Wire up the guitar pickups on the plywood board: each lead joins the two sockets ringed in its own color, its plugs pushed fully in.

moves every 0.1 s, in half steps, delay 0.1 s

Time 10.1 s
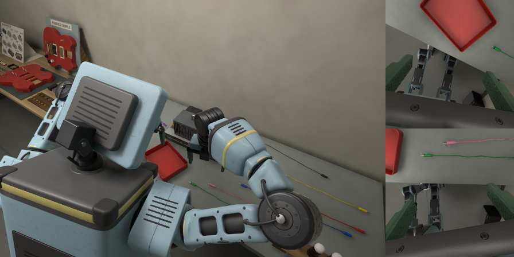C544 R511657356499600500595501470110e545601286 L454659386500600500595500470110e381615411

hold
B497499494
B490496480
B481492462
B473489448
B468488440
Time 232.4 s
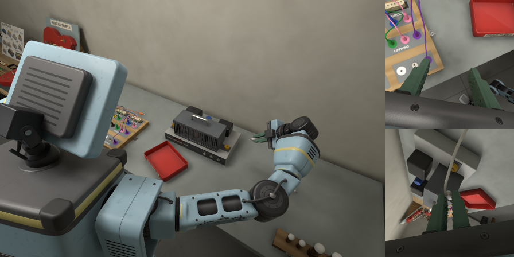C544 R567664397448573544504554416009e548635312 L387669416553582523539500408060e282629385

R528374480531450460500 L502490496
R525376480530452461500e488438543 L503490497
R513386485525454463500 L503490497
R503396489524456464500 L502492496
R480408496522456465500e484444521 L502492496
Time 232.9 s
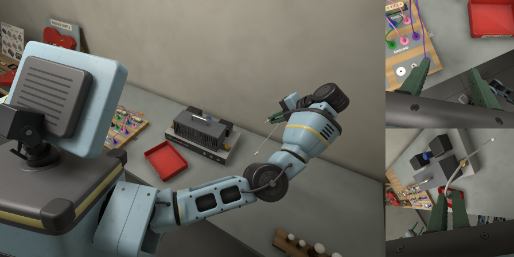C544 R573631391456578544558562447009e546621321 L388667415553582523539500408060e283628385

R445422505521458467500e497472494 L503490497
R413438515518460470500e502496479 L503488497
R392466521515470478500 L503490497
R379486525510476485500 L504488496
R373500528508480488500 L504488496
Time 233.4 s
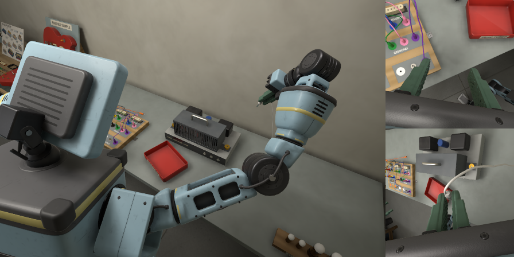C544 R557612394463583543587547484009e545616320 L388664414553582523539501408060e283627386

R370502531508480488500 L503488494
R369502532508480488500 L502488496
R367502533506482489500e491496525 L502490496
R367502533506482489500e487490534 L503490497
R369502532506480489500e481486545 L504490496
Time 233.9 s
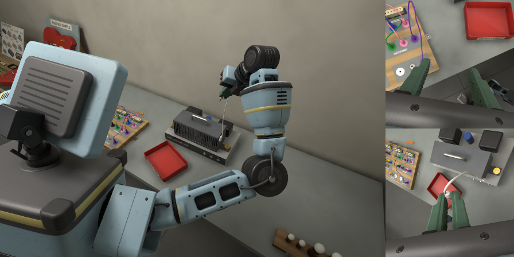C544 R526611401466584542593536502009e545618322 L389661413553582523539501408060e284626386

R369504532506480489500e477484552 L503492497
R369502532508480488500 L503490497
R370500531508480488500 L502490496
R370500531508480488500 L502492496
R370500531508480488500e449472572 L501492499
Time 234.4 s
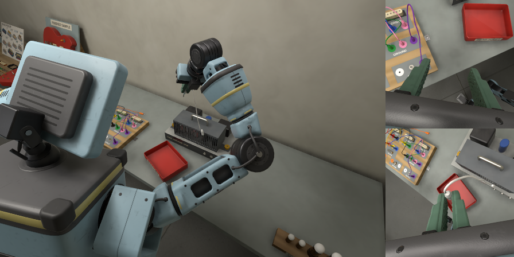C544 R487612411469586541594523524009e538613338 L390658412553582523539500408060e285625387

R371500532508480488500e441468571 L501492499
R371500532508480488500e428468572 L501492499
R371502532505480487500e422470569 L503496497e499498501
R373500531505480487500e413468565 L503494497
R377498529506482489500e410470556
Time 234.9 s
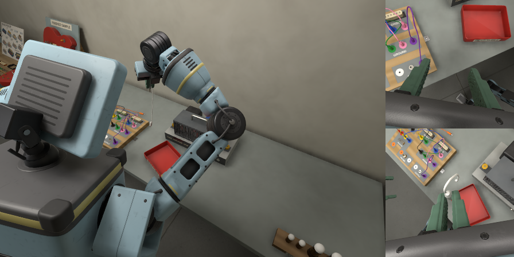C544 R452612420472587541590509542009e520604357 L391656411553582523539501408060e285623387

R392498524507484490500 L500494497
R414500519506488492500 L500494497
R453498511503492494500
R487500504
L503500500
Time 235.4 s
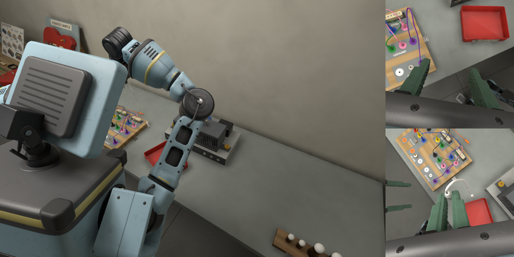C544 R426612426475588541584499554009e500599368 L390655411553582523539500408060e286623387

hold
hold
hold
hold
L499500501
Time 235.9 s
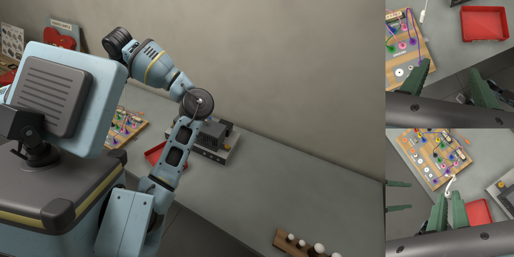C544 R427612426474588541584499554009e501599368 L391655411553582523539500408060e286623387

hold
hold
hold
hold
hold
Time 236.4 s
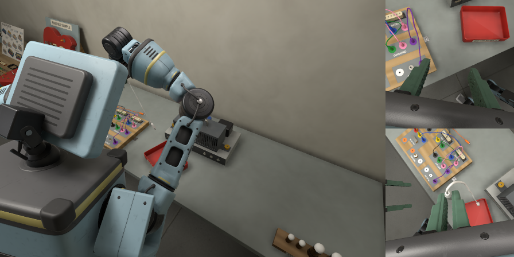C544 R427612426474588541584499554009e501599368 L391655411553582523539501408060e286623387

hold
B501502500
B502506500
B505511500
L497502500499500499500 B507518500
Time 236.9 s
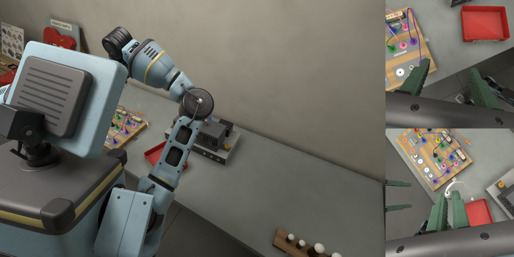C544 R426612426474587541584499554009e500599369 L390655411553582523539501408060e285623388

B509524500
B511528499
B513531499
B514534499
B515535500
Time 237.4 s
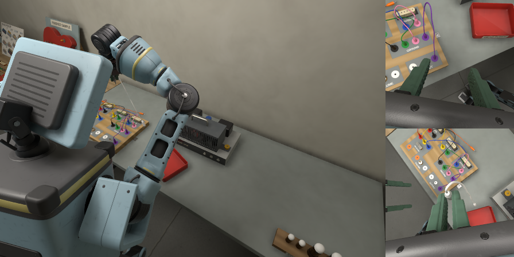C544 R415612434474588541584499554009e488599377 L378655419553582522539500408060e273623396

L499500501 B515536500
B514535500
B513533499
B511529499
B510525500
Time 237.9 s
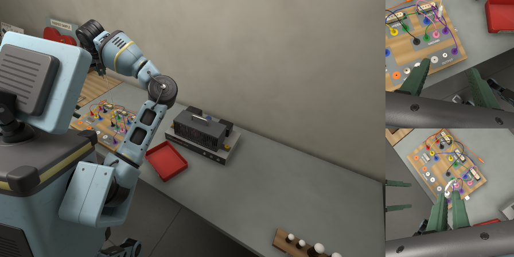C544 R398612446475588541584499554009e471599388 L361655431553582522539500408060e256623408

B508520500
B506515500
B504509500
hold
hold
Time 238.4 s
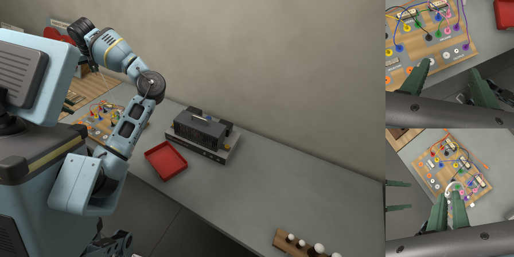C544 R389612452475588541584499554009e462599394 L352655437553582522538500408060e247623414

hold
hold
hold
hold
hold
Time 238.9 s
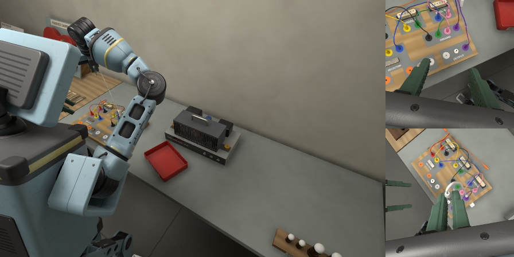C544 R389612452474588541584499554009e463599394 L353655437553582522539500408060e248623414

hold
hold
hold
hold
hold
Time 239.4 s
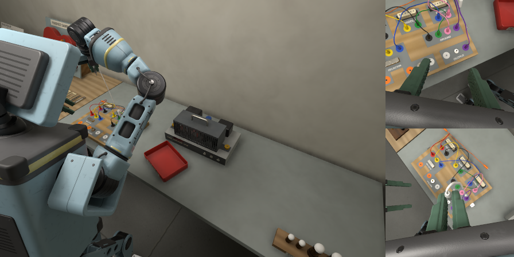C544 R389612452474588541584499554009e463599394 L353655437553582522539500408060e248623414

hold
hold
L525512509500500500490
L554526520
L581540531
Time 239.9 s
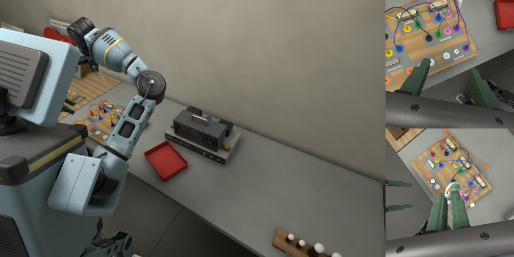C544 R389612451474588541584499554009e463599394 L355656438553582522539500408053e249623415

L598546538
L606548541e600512560
L606548541500500500490e603512552
L602548539e602518542
L593546539e592522532
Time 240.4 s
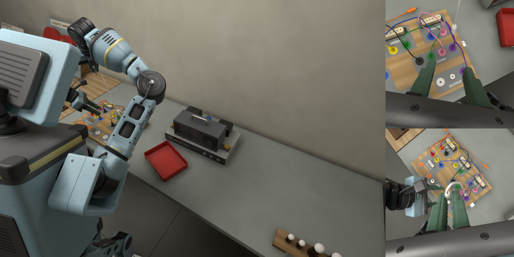C544 R389612452475588541584499554009e462599394 L380668447553582522538500408040e273627431

L577540535
L557532529
L542520521
L529514517
L515508510
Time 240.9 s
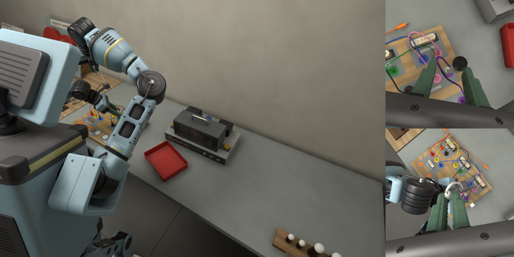C544 R389612452474588541584499554009e463599394 L399678455553582522538500408040e292632436

hold
hold
L499500499
hold
hold
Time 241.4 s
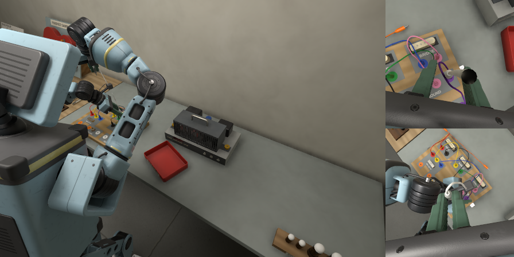C544 R389612452474588541584499554009e463599394 L401679456553582522538500408040e294632436

hold
L501500499
hold
hold
hold
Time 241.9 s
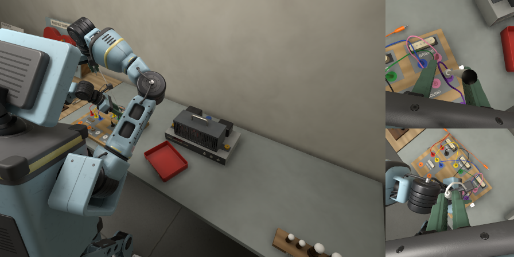C544 R389612452474588541584499554009e463599394 L401679456553582522538500408040e295632436

L494492500
L490488501
L490490501
L496498501500500500460
hold
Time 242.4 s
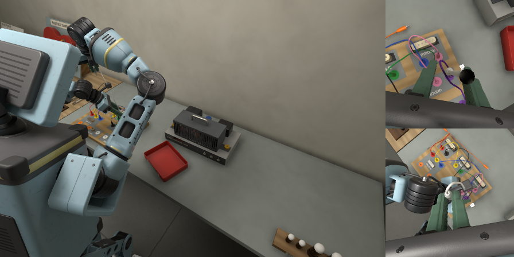C544 R389612452474588541584499554009e463599394 L400677456553582522538500408040e293632436

hold
hold
hold
hold
R499504499 L496500498
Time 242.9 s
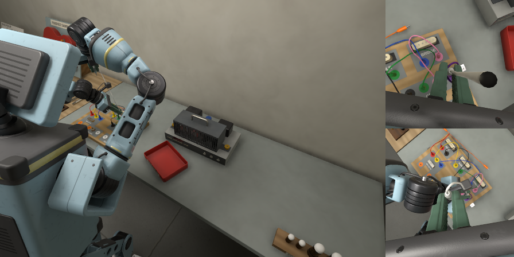C544 R389612452474588541584499554009e463599394 L400677456553582522538500408009e293632436

R490530495503504500500 L473506498500508503500
R480560494504508502500 L445514497500516503500
R471590492507512504500 L415520494499524501500e416510480
R464608487510514505500 L396524491499530501500e401512469
R461618484510514505500 L390528490500532500500e398518461
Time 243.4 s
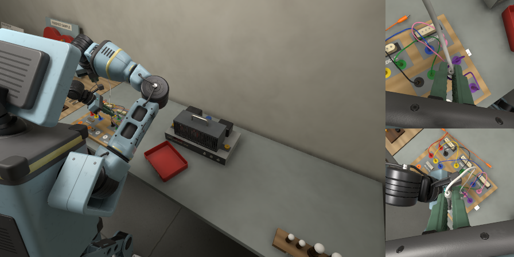C544 R385624450476586545587499549009e465604395 L389680455554583516528500404009e282633434

R464620485510516505500 L391532489500532500500
R464620485508516506500 L398536493500530500500
R462616486508514506500 L404538499503524500500
R461612487507512504500e477552522 L418546503503514503500
R465608489507510504500e481550518 L445554502501506501500
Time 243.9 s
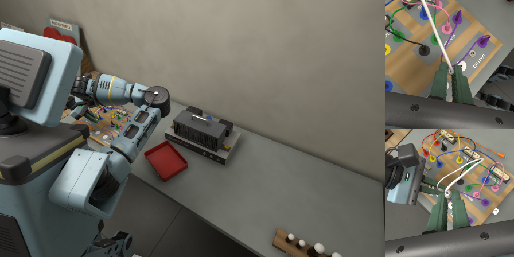C544 R375659446479580557593499536009e463618400 L362691453558582499499500400009e260641424

R480602494506506503500e481556515 L486558499
R494596497504504502500e485560511 L504546502
R496588498503504503500e490556507 L506526500500500503500
R496582498
R497578500
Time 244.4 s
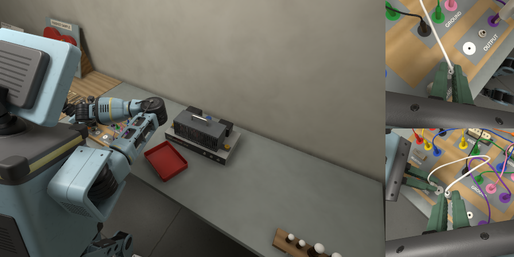C544 R370685444480577561595501531009e458632404 L358702453557582498497500400009e257645421

R500576500
R501566501e494536500
R501548501
R500524500
R499508499
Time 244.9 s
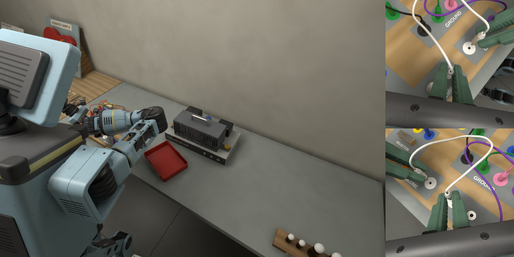C544 R370702444480577561595500531009e457644404 L358702453557582498497500400009e257646421

hold
hold
R501504501 L500506500500500503500
R503510500499500499500 L501510499500500506500
R504516499496500498500 L503514497501500507500
R503518500 L503514497501500507500
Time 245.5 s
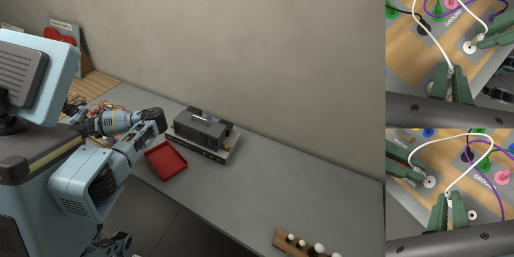C544 R371703444480577561595500531009e457645404 L358703452555583498497500400009e257646421

R503516500 L503514497
R500514500 L501514499500500503500
R500514500 L500514497e504498502
R500512500 L500512500
R500510500
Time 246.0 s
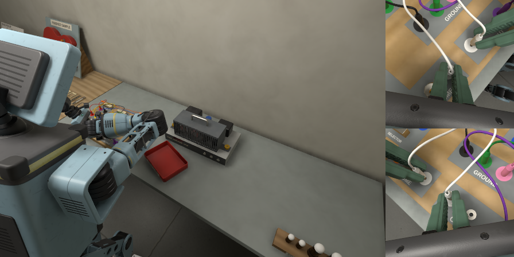C544 R371707444480578560595500531009e457647403 L359707452552585499497500400009e259646423

hold
hold
hold
R501508501 L499512501
R501514501 L499518501
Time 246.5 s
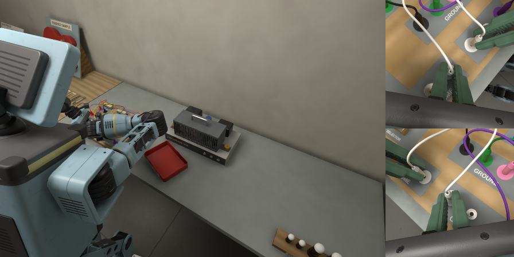C544 R371708443480578560595500531009e457648403 L359707452552585499497500400009e259646423

R503520500 L497524500
R501522499499502499500 L497524500
R501524499 L496530501499500501500
R501524499 L496534501
R504528499 L496534501
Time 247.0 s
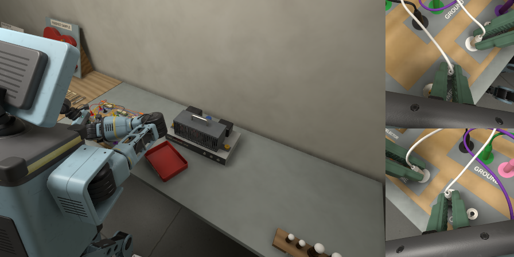C544 R371710443480576561595500531009e457650403 L359709452554584499497501400009e259647422

R504530499 L496532501
hold
hold
hold
R503516500 L499520501
R501504501e497488506 L499508501
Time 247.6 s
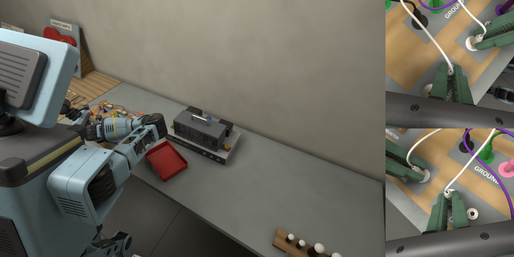C544 R371711443480576562595500531009e457651403 L359710452554584499497501400009e259648422

R501502501e497486506 L500504500
R501502501496500498512 L500504500500500503512
hold
hold
hold
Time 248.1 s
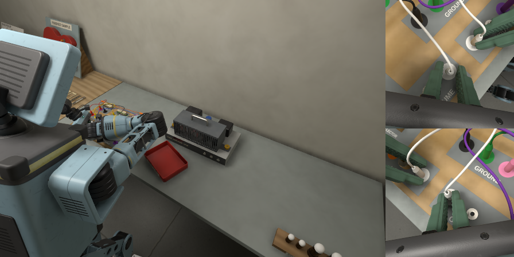C544 R371711443481578560595500531009e456649404 L359710452553585498497500400021e259648422

hold
hold
hold
hold
R499500499 L497500500
R500496494 L493490501
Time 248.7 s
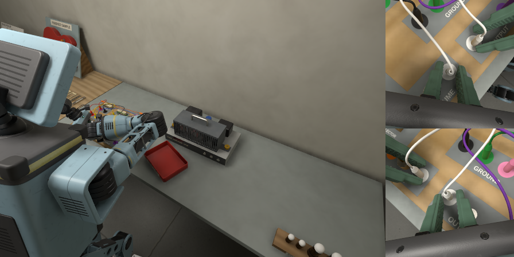C544 R371711444481578560595500531021e456649403 L359710452552585499497500400021e260648422

R502490490 L487478501
R503484489 L480462499
R505480485 L475448499e478470488
R505474482 L472426499e474460486
R505468479 L476412498494496500539e476460486
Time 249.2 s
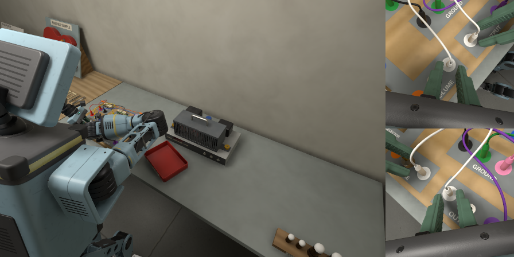C544 R372707441481578560595500531021e458647403 L354702452552585499497500400021e256643420

R508458476 L500418497479478498500
R509446478 L530434500463458499500
R512442478500498500500 L557470499450446500500
R515440478500498500539e519458496 L572494498443440498500
R529444478499494499500e534454487 L577506497441436501500e559500538
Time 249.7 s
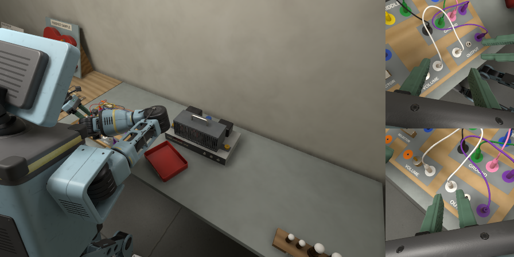C544 R374695435480578560595500531021e461641403 L358684452554584493524477406060e258636422

R543448482497490497500e555458474 L577506497440436503500e562498535
R561460487497486497500e572466457 L578504499440438506500e565500532
R571472491496484498500e584472444 L578508499439438508500e565504529
R578480493496482498500e587480435 L578508499437438509500e567504525
R577480494497480497500e583482428 L576506500437440509500e567502522
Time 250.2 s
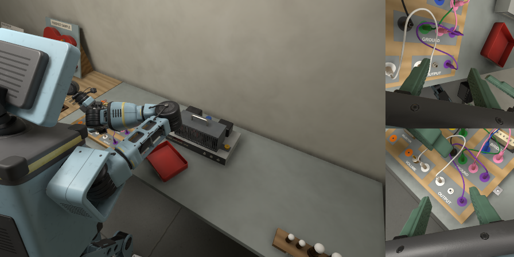C544 R385683431477579556592499539060e477630394 L376685451557580481565442452060e275637431

R578482493497480497500e578484422 L577506497437442512500
R579480494496482498500e571486418 L578504499437442515500
R577482494497482500500e565490415 L577506497436442519500
R575480496499480499500 L576504500436444519500
R571484494499482499500 L575508499434446520500
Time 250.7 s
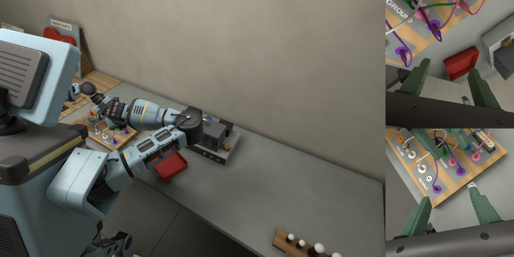C544 R408677429468581549583500556060e497626373 L399686450561572468578449536060e295637436

R564484495499484499500 L574506497437448520500
R552488498499486499500 L565506500444456519500
R540490499500488500500 L551504499456466517500
R523494498 L530502500476480509500
hold
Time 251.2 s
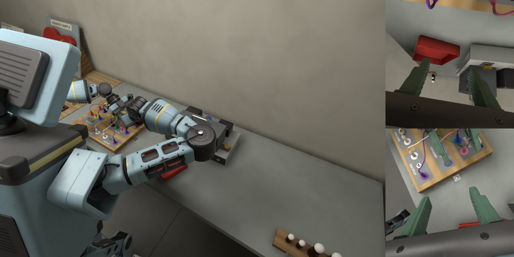C544 R424673428462582543574500567060e505627356 L417688449564565459557496582060e314641436

hold
L497500500500500500500
hold
hold
B507502500
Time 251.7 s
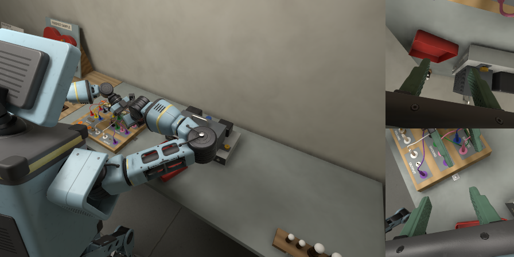C544 R425672428461582543574500567060e506627355 L419688449564564458554500584060e315641436

B519506500
B533511500
B545515500
B553517500
B557519500
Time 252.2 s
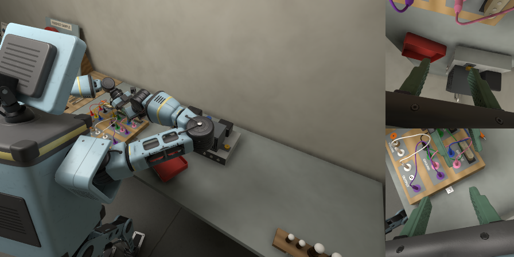C544 R423672444461582543574500567060e504627368 L417688465564564459554500584060e314641449

B558519500
B556518500
R500500500 B550517500
B541514500
B530510500
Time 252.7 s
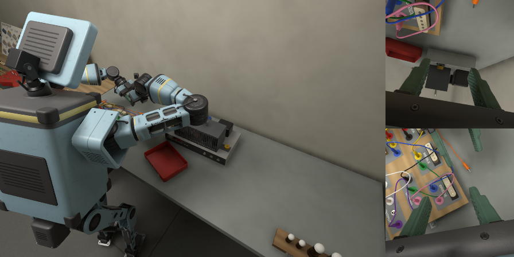C544 R420673476461582542574500567060e501627400 L414688497564564458554500584060e311641481

B517505500
hold
hold
hold
hold
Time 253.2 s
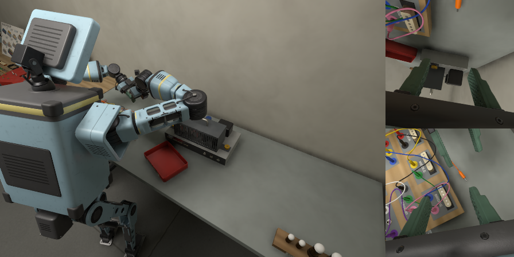C544 R419672481461582543574500567060e500627409 L413688502564564458555500584060e310641489

hold
hold
hold
hold
L498526507500498500488
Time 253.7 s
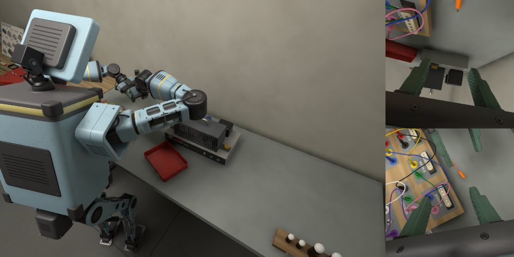C544 R419672481461582543574500567060e500627408 L413688503564564458554500584060e310641489

L498556515
L498578513
L498580507
L498572504
L499556501
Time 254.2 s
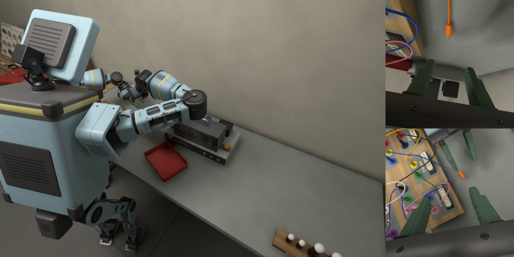C544 R419673481461582543574500567060e500627409 L413704505565564459554500584048e313650488

L500532500
hold
hold
hold
L496506496499498501474e496494501
L495514491e491498503
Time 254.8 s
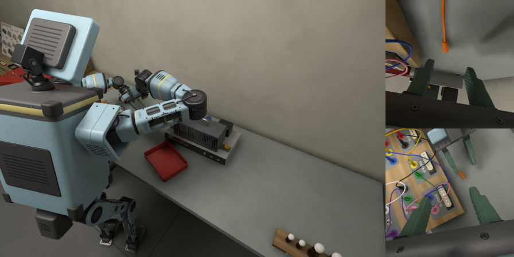C544 R419672481461582543574500567060e500627409 L413710505565564459554500584048e314655486

L495520488
L494524484
L498522489
L502522493501500501500
L503522494
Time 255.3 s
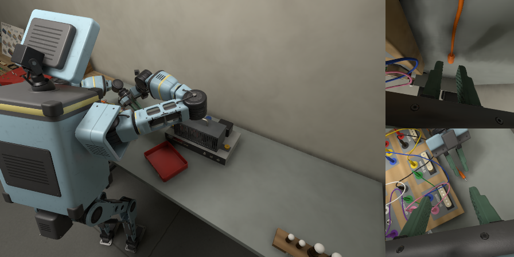C544 R419672481461582543574500567060e500627409 L411715502565564459553500585022e312656486

L504518496
L503512497
hold
L501506499500500500478
hold
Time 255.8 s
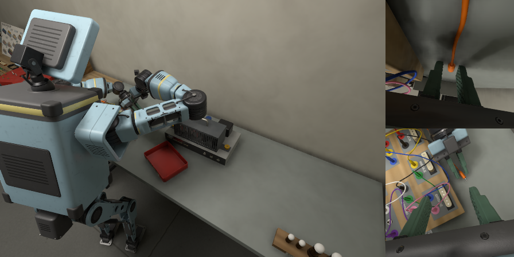C544 R419672481461582543574500567060e500627409 L412718502565565459553500585022e313658485

hold
hold
hold
hold
R499498499 L501488501
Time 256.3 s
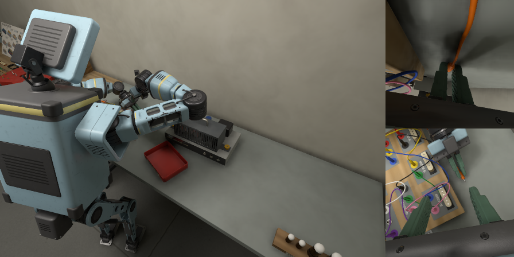C544 R419673481461582543574500567060e500627409 L412718501565564459553501585009e313658485

R497496497 L500466500
R495494494 L499436499509504497500
R493494493 L494418500521512497500e474438516
R492494494 L492398500540526493500e470416517
R493494493 L489384500554536491500e467406514
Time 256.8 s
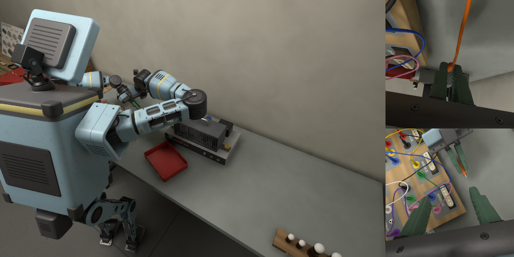C544 R418671480461582543574500567060e500627409 L411703501564568463558490581009e309650488

R493496493 L487382498563542491500e467406509
R493492493 L486380499564544492500e474406502
R492492491 L486382499562544497500e483412497
R490490490 L486380499561546498500e485410490
R489492491 L483380499561548501500
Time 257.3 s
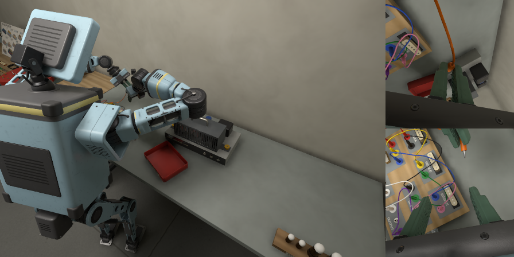C544 R416669478461582543574500567060e500626409 L407672501558580482580450534009e301625490

R489492491500498500500 L479382501562550505500
R490492493 L473388500562552508500
R492492491 L469392502561552509500e485432478
R492492491 L462398500559552513500e481434474
R493494493 L455406501557554518500e478442474
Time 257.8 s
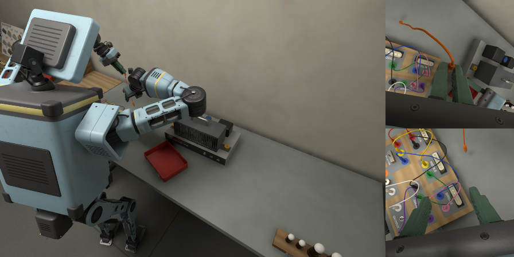C544 R413667476461582542573500568060e499624410 L400641502550587504582455464009e297604485

R493496493 L446420501554552520500e471452475
R493492496 L445422502552550520500e468456475
R493496496 L450440502542542519500e470468479
R495496494 L462456503531532515500e477478484
L479476501517518509500
